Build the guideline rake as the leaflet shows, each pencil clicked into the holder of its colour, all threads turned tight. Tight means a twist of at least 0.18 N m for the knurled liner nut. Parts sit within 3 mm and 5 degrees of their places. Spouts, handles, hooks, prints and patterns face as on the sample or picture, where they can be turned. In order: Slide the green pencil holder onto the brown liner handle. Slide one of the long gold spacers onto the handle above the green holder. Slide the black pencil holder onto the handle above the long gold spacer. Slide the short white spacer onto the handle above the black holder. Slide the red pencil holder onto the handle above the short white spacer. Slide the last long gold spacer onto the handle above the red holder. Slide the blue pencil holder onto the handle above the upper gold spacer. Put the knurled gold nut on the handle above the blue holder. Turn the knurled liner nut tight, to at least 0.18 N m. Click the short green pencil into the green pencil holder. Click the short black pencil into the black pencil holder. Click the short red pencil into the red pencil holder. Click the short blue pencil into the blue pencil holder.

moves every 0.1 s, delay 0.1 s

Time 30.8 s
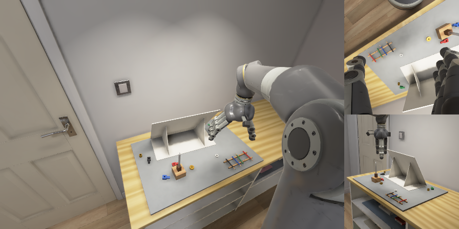C536 R568614372500600500401500515152t500408676i530590678m500590678r470590678e549528277

hold
B500500497
B500500490
B500500480
R501500500 B500500469
B500500460
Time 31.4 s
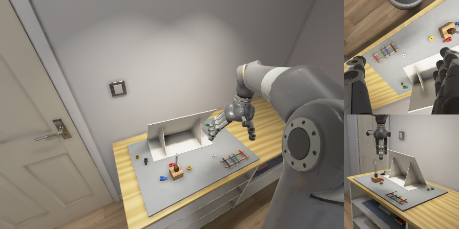C536 R568614372500600500401500515152t500408676i530590678m500590678r470590678e549528277

B500500452
R501500500 B500500444
B500500437
R502500499 B500500432
B500500427
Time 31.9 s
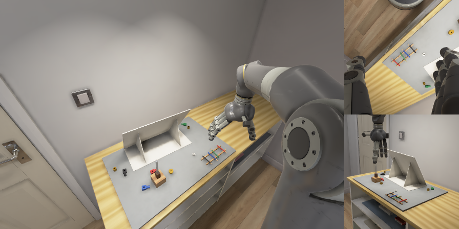C536 R569614372500600500401500515152t500408676i530590678m500590678r470590678e549528277

B500500424
B500500422
B500500421
B500500421
B500500423
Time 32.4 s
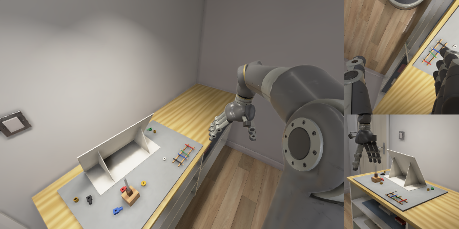C536 R569614372500600500401500515152t500408676i530590678m500590678r470590678e549528277

B500500426
B500500431
B500500437
B500500443
R499500500 B500500450
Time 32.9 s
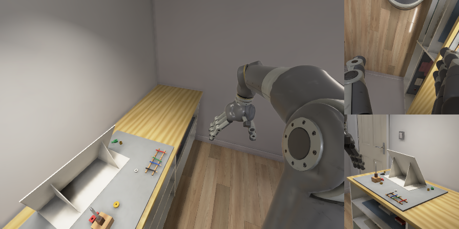C536 R569614372500600500401500515152t500408676i530590678m500590678r470590678e549528277

B500500459
B500500469
B500500478
R499500500 B500500488
B503500496
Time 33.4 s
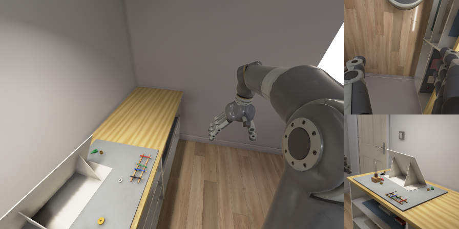C536 R569614372500600500401500515152t500408676i530590678m500590678r470590678e549528277

B511500500
R499500501 B523500501
B536500500
B547500500
B555500500
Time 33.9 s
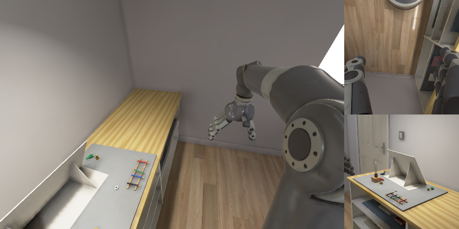C536 R568614372500600500401500515152t500408676i530590678m500590678r470590678e549528277

B560500500
B562500499
B561500499
B556500500
B549500500
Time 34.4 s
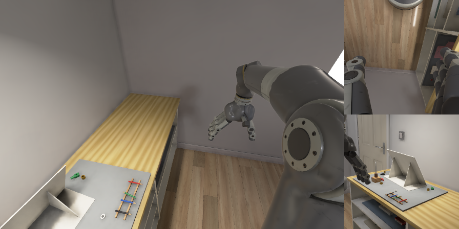C536 R568614372500600500401500515152t500408676i530590678m500590678r470590678e549528276

R500499499 B540500500
B528500500
B515500500
B504500501
B499500506
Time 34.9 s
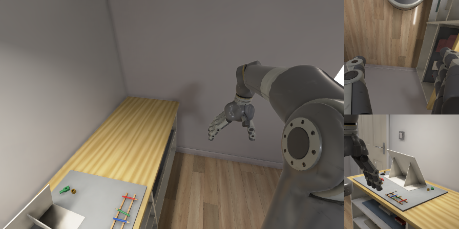C536 R568614372500600500401500515152t500408676i530590678m500590678r470590678e549528277

B499500514
B501500523
B501500530
R499500500 B501500537
B501500543
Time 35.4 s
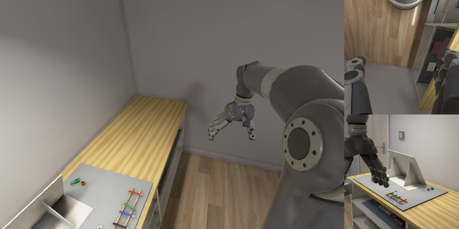C536 R568614372500600500401500515152t500408676i530590678m500590678r470590678e549528277

B501500549
B501500555
B501500561
R499500500 B501500566
B501500570
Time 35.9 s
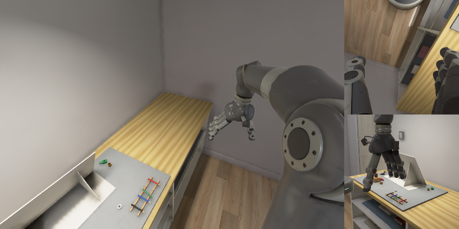C536 R568614372500600500401500515152t500408676i530590678m500590678r470590678e549528277

B501500573
B502500577
B502500579
B502500581
B501500582
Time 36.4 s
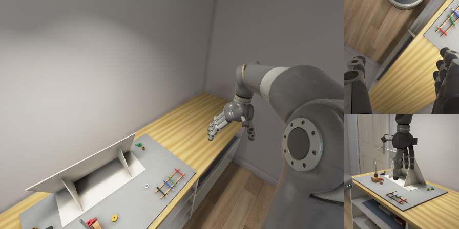C536 R568614372500600500401500515152t500408676i530590678m500590678r470590678e549528277

B502500583
B502500582
B502500581
B501500580
B501500578
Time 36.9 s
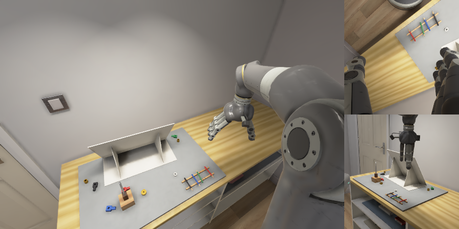C536 R568614372500600500401500515152t500408676i530590678m500590678r470590678e549528277

B502500574
B502500570
B501500566
B501500562
B501500556
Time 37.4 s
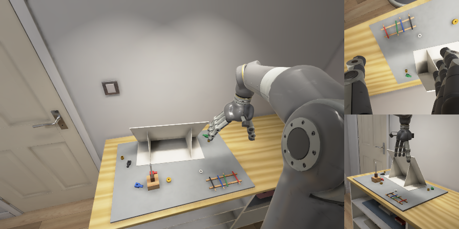C536 R568614372500600500401500515152t500408676i530590678m500590678r470590678e549528277

B501500550
B501500544
B501500538
R501500500 B501500530
B501500523
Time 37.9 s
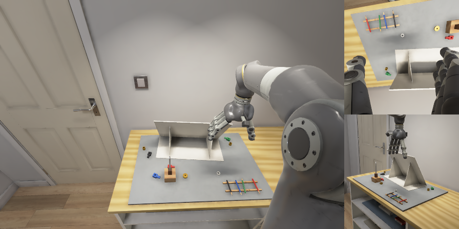C536 R568614372500600500401500515152t500408676i530590678m500590678r470590678e549528277

B500500516
R501500500 B500500508
hold
hold
hold
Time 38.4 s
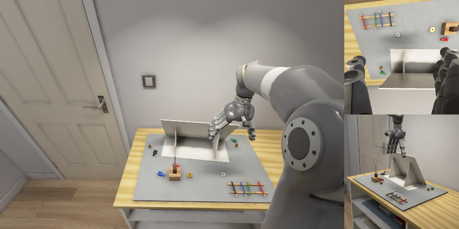C536 R568614372500600500401500515152t500408676i530590678m500590678r470590678e549528277

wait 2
Ri500506497r500506497
Ri500517492r500517492
Ri500522488r500522488
Ri500522487r500522487
Ri500517488r500517488
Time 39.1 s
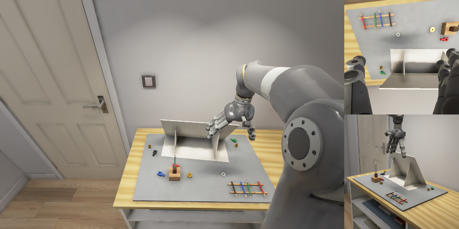C536 R568614372500600500401500515152t500408676i530608669m500590678r470608669e549528277

Ri500513490r500513490
hold
hold
R498497505500507500500t500504500m500496500
R496493511500516500500t500512500m500488500
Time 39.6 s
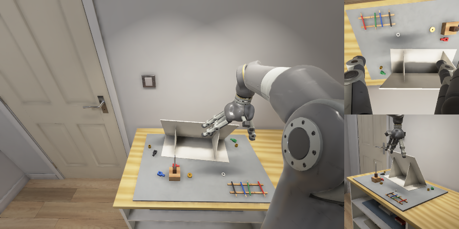C536 R568614372500600500401500517152t500408676i530624658m500590678r470624658e549528278

R495491518500523500500
R494490522499527500500t500510499m500490499
R493490525498531500500t500508499m500490499
R493491528496533501500t500507500m500489500
R494492529496534502500t500507500m500488500
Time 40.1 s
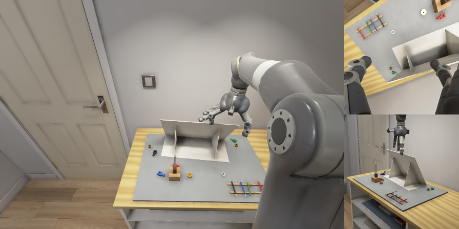C536 R565609384500600498422501562125t500423676i530624658m500572678r470624658e549533291

R495493530496534503500t500507500m500487500
R496495530497534504500t500507500m500488500
R498498530497534504500t500508500m500488500
R500501530497533504500t500508500m500488500
R501504530498533505500t500509499m500488495
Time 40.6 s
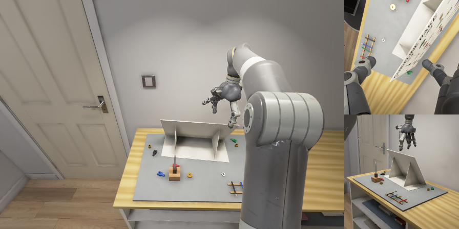C536 R563606400490599493476505597097t500433676i530624658m500554678r470624658e550544310

R501507529499534505500t500509500m500488490
R502509528500534505500t500510500m500486483
R501511527501534505500t500510500m500488487
R500513527501534505500t500510500m500490493
R498514526502534505500t500511494m500491498
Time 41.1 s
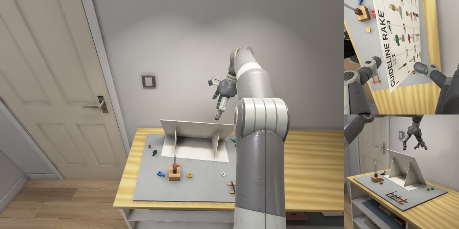C536 R562611416479598501539508592063t500446676i530624658m500532661r470624658e552553321

R497514525503533505500t500512488m500494499
R496512522503530504500t500512485m500496500
R496511519503526503500t500513487m500498500
R497510515503521502500t500510492
R499507510503515501500t500507497
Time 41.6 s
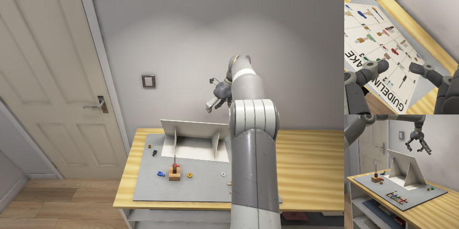C536 R561618429476596516582511557036t500465660i530624658m500525660r470624658e549554322

R499503505503508501500t500505500
Rt500501502
Rt500503500
hold
hold
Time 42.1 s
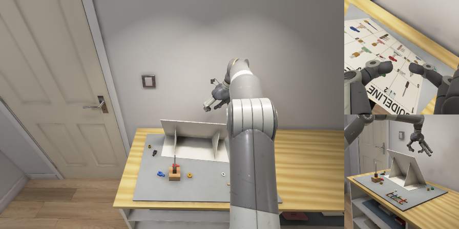C536 R560619431477595521587510548029t500472658i530624658m500525660r470624658e548553321

hold
R508492500m500498499
R517486500t500503499i500499501m500494498r500499501
R531492499t500501499i500501499m500498499r500501499
R542504499t500503499i500498501m500495498r500498501
R549513498499498500500t500501501i500501499m500502501r500501499
